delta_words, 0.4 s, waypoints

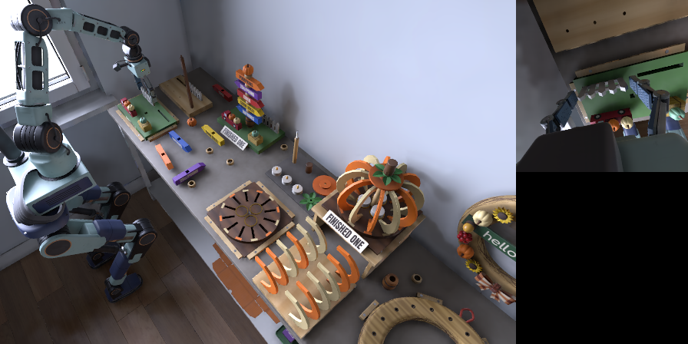R -519 989 1253, 0 100 2, 65 1 -76, 115. Base. Camera 1053, -1 78 62, 100 1 0

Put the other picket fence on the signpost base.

R right 6 up 48 away 4 tipaway 0 B500500500
